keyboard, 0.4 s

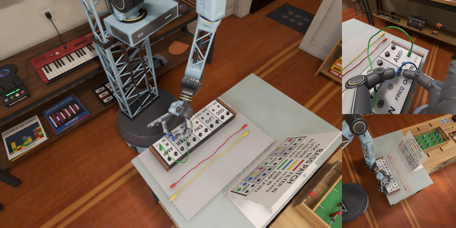R -41 900 498, -33 61 -72, -92 -3 40, 16, tips 0 -21 158, 30 124 158, 0 19 160, -30 124 158. Base. Camera 1787, -5 82 57, 100 6 0

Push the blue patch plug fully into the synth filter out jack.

> a1 f1 s1 i2 l1 x1 middle 0 -1 1
